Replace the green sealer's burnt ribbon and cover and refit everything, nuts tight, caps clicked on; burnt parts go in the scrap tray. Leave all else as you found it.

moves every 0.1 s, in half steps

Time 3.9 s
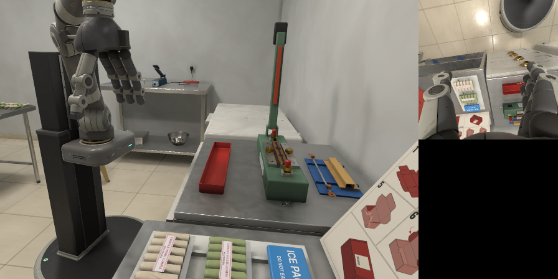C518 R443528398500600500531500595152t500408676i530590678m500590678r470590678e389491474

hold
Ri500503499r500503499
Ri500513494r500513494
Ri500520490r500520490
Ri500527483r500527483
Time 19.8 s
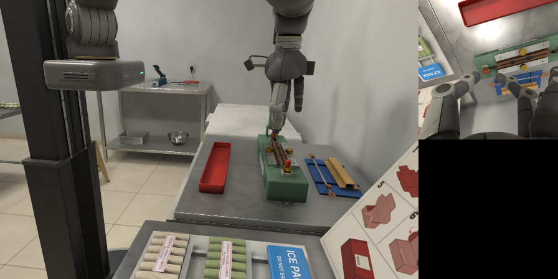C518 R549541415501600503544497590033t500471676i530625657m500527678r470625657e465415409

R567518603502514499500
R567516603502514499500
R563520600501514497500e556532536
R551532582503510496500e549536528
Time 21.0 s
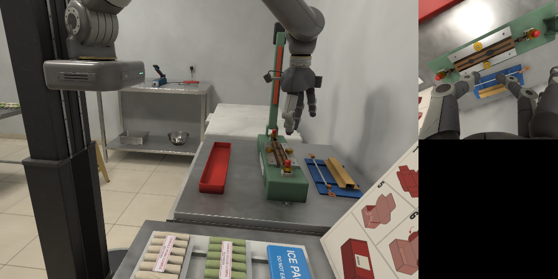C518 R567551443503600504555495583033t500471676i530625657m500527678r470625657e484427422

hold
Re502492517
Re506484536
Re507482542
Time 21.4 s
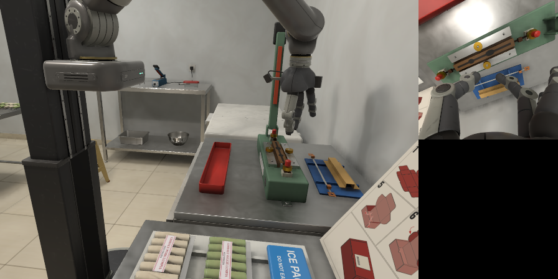C518 R567551443503600504555495583033t500471676i530625657m500527678r470625657e485425425

Re506486540
Re506488540
Re506488540
Re507490542
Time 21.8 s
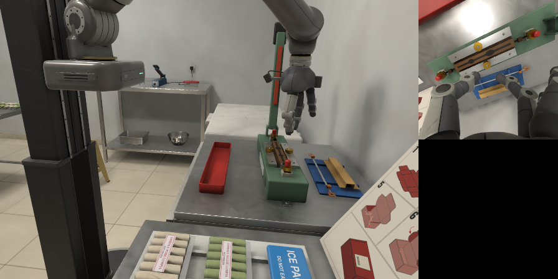C518 R567551443503600504555494583033t500471676i530625657m500527678r470625657e486422434

Re507492542
Re506494537
hold
hold
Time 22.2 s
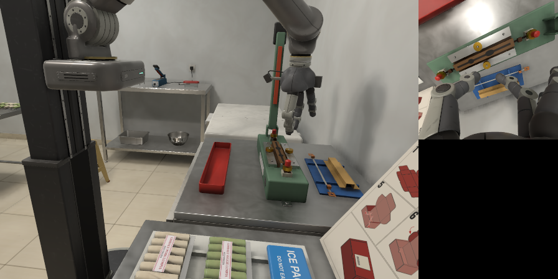C518 R567551443503600504555495583033t500471676i530625657m500527678r470625657e487420441

hold
R499522498
R500542500500498500500
R502552499
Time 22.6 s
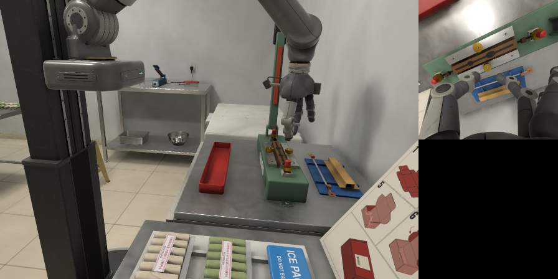C518 R567557443503600504554495584033t500471676i530625657m500527678r470625657e489423441

R503546501
R500528500
R498508501
hold
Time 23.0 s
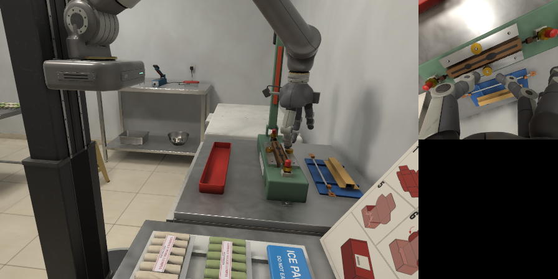C518 R567562443503600504554495584033t500471676i530625657m500527678r470625657e492427440

hold
hold
R500514500
R500526500
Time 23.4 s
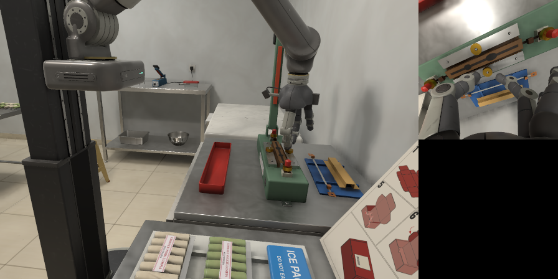C518 R567564443503600504554495584033t500471676i530625657m500527678r470625657e492427440

R500528500
R500520500t500504500m500495500
R498512501
R499510503m500495500
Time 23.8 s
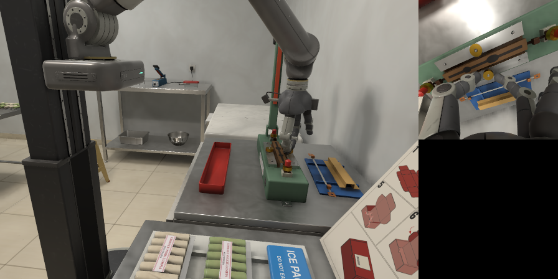C518 R567567443503600504554495584026t500473675i530625657m500523678r470625657e494429440

Rt500504501m500495500
Rm500495500
Rt500504500m500494500
Rt500505500m500500499
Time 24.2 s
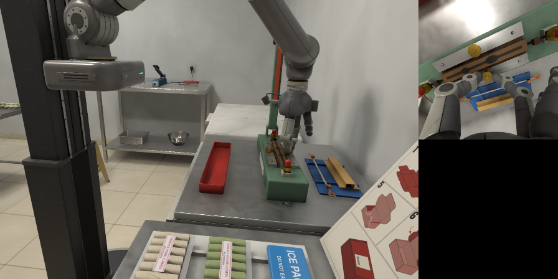C518 R567568443503600504554495584019t500476676i530625657m500519679r470625657e494430440

R499500498500494500500t500506498i500499501m500490496r500499501
R499500498500466500500t500520492i500494505m500469485r500494505e500504491
R500502500500438500500t500531484i500493506m500452471r500493506
R500500500500424500500t500527487i500492506m500458476r500492506
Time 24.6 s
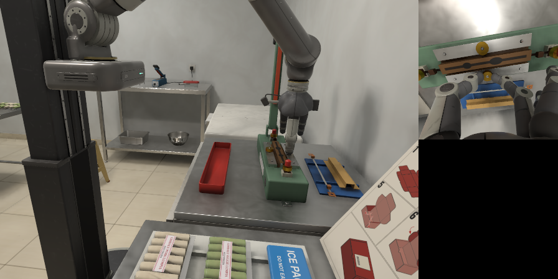C518 R567568443502600504532495595015t500478675i530620661m500516677r470620661e494431438

R499502498500422500500t500530485i500492506m500455472r500492506
R500510496501422502500t500521489i500492506m500463476r500492506
R500510496501426502500t500521489i500492505m500462475r500492505
R500510496500454500500t500522489i500492505m500461475r500492505
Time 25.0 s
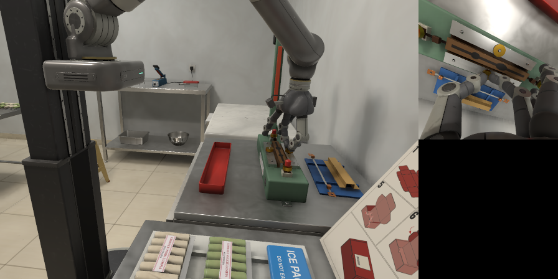C518 R567567444499600505470495595002t500486672i530609669m500511676r470609669e494433432

Ri500492505m500460474r500492505
Rt500523488i500492505m500459473r500492505
Ri500492504m500459472r500492504
hold
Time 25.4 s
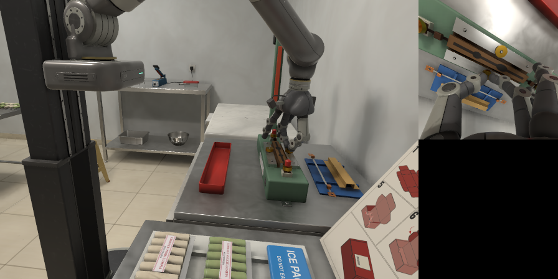C518 R567567444499600505467495594002t500486672i530599674m500511676r470599674e493433432

R500506496t500515493i500504498m500471482r500504498
R500504496t500498500i500518489m500496496r500518489
R500498496t500485504i500522486m500515502r500522486
R500492496500508500500t500482504i500518487m500519503r500518487
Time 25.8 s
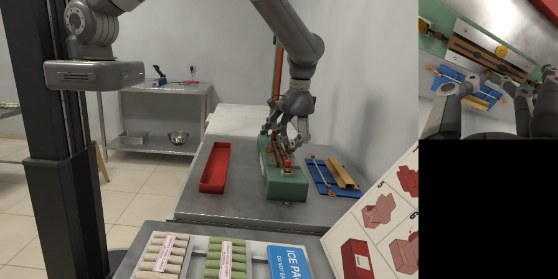C518 R567566443499600505468495595014t500480673i530617663m500517676r470617663e493433432

R503492496500544500500t500480504i500511491m500518503r500511491
R504498500500584500500t500491501m500508501
R505500504500602500500t500498500m500502500
R504500503500606500500m500499500
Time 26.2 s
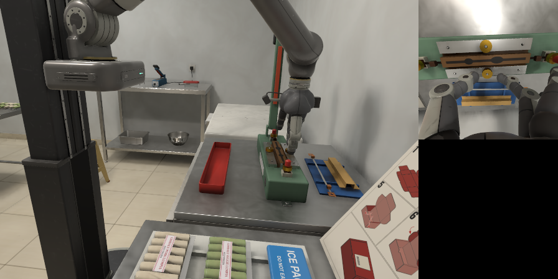C518 R568566443502600505530495595038t500468676i530625657m500529678r470625657e493431436

R502498499500604500500
R504498498500604500500t500501500
R504500498500604500500
R502500499500604500500
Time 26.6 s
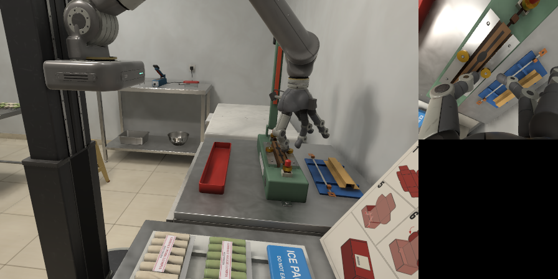C518 R568566443505600502590495544036t500469676i530625657m500528678r470625657e494429446

R502500499500604500500
R504500500500598500500
R503500501500560500500
R501500497
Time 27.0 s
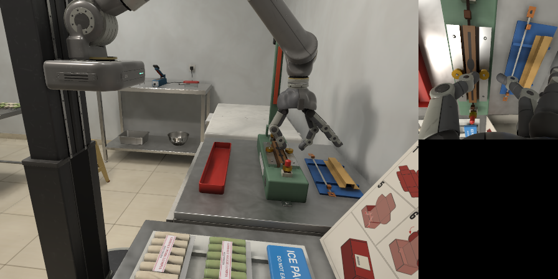C518 R569566443505600500599495488036t500469676i530625657m500528678r470625657e495428455

R507502478
R518504465
R531506472500500500500
R541508492
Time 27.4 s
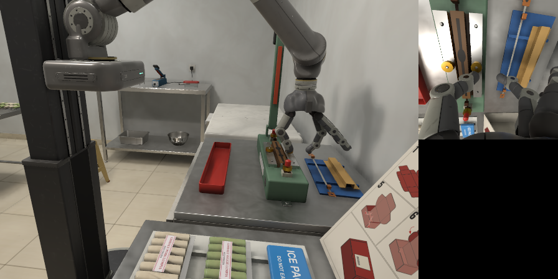C518 R574566437505600500599495488037t500468676i530625657m500528678r470625657e497432452

R537506514
R530504534t500502500
R513504554
R489504565e496488539
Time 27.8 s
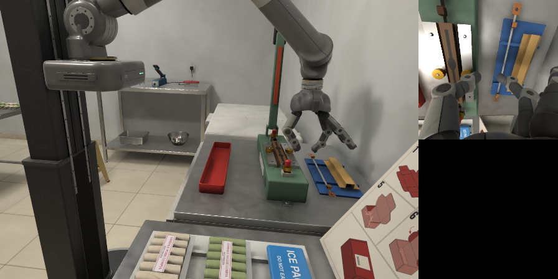C518 R579567441505600500599495488033t500472675i530625657m500528678r470625657e499436455

R467500540
R455494513t500494502
R458492481
R468496465t500495501
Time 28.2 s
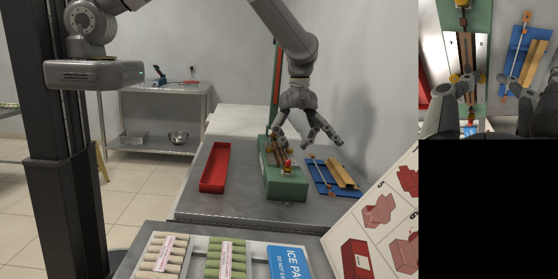C518 R571566446505600499599494488035t500470676i530625657m500528678r470625657e496430458

R490500460t500497501
R512504459
R531508474t500501500
R541508492
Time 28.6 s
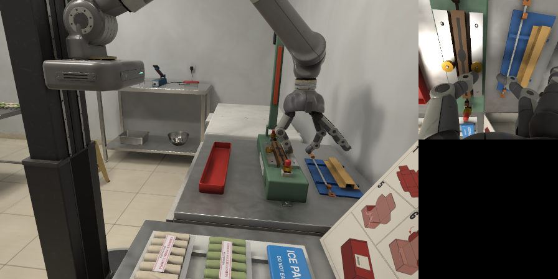C518 R574567437505600500599495488038t500467677i530625657m500528678r470625657e497432453

R540506515t500503499
R532504538t500503499
R512504555
R488502559t500499500
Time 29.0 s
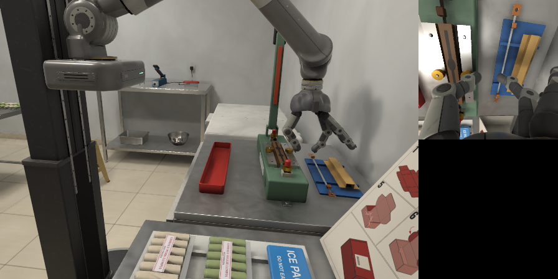C518 R579567444505600499599495488031t500474675i530625657m500528678r470625657e499436456

R465496537
R456494515t500495501
R469494501t500494502
Rt500493502
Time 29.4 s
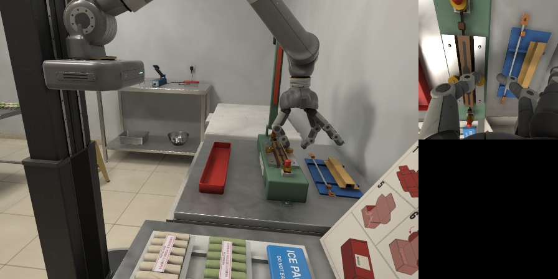C518 R572566447505600500599494488035t500470676i530625657m500528678r470625657e496431459

Rt500497501
Rt500499500
R496498497
R487498484t500501500
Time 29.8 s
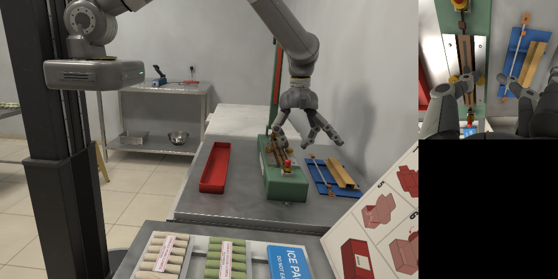C518 R572566446505600500599495488037t500468676i530625657m500528678r470625657e496430458

R479498470
R492500459
R511502458
R531508472
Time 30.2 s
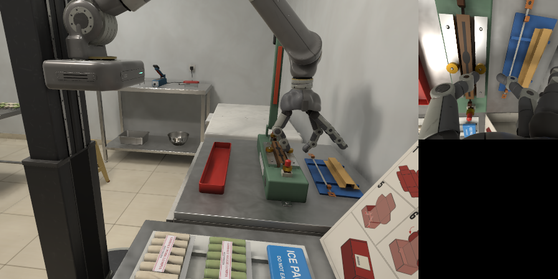C518 R571566438505600500599495488036t500469676i530625657m500528678r470625657e496430454

R541510492
R538508516
R531504536
R512504555
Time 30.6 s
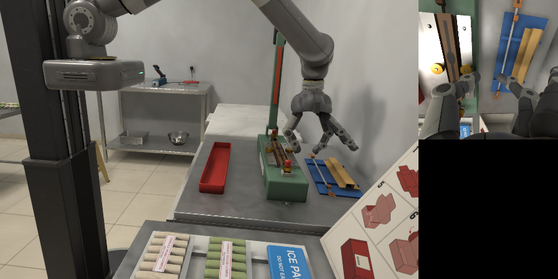C518 R578567438505600499599495488034t500471676i530625657m500528678r470625657e499436454

R489502560t500499500
R466498539t500496501
R454494511t500494501
R455494483
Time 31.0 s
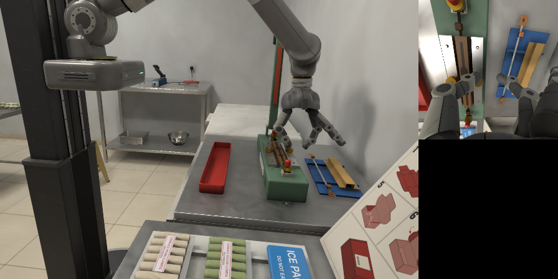C518 R572566447505600500599495488033t500472675i530625657m500528678r470625657e497431459

R468496465t500494501
R491502457
R512504459t500497501
R530506475t500501500
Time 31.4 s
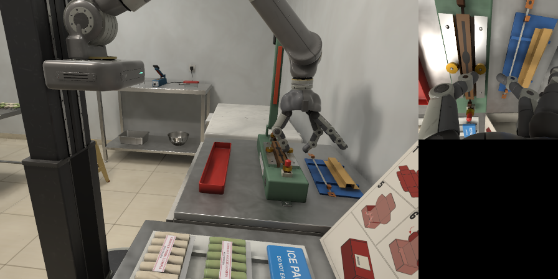C518 R572566438505600500599495488039t500466676i530625657m500528678r470625657e496430454

R541508492t500502500
R540506515t500503500
R532504538t500504499
R512504555t500504500
